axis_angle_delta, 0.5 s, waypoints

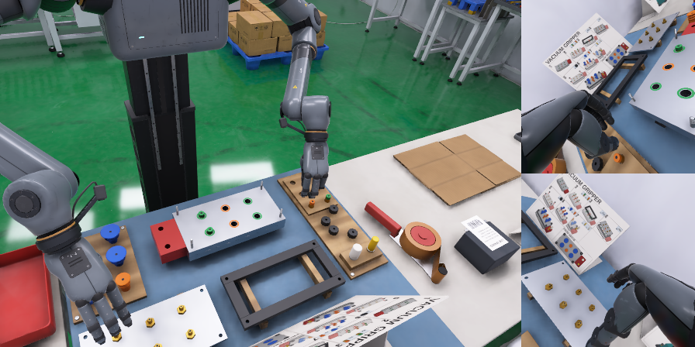R 557 -285 193, 0 1 -100, 97 25 0, 96, tips 17 -13 122, 29 106 123, 6 107 125, -18 107 121. L 397 267 115, 1 1 -100, -92 38 0, 21, tips 16 -28 124, 25 -66 125, 6 -66 125, -13 -41 66. Base. Camera 937 -230 821, -62 39 -68, 46 88 9

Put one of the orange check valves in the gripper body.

right position: 0.0 0.0 0.0; thumb: 0.0 0.0 0.0; index: 0.0 0.0 0.0; middle: 0.0 0.0 0.0; ring: 0.0 0.0 0.0
left position: 0.1 5.1 -4.3; rotation: -0.95 0.31 0.03 0.4; thumb: 0.0 0.0 0.0; index: 0.0 0.0 0.0; middle: 0.0 0.0 0.0; ring: 0.0 0.0 -0.1
base: 0.0 0.0 0.0
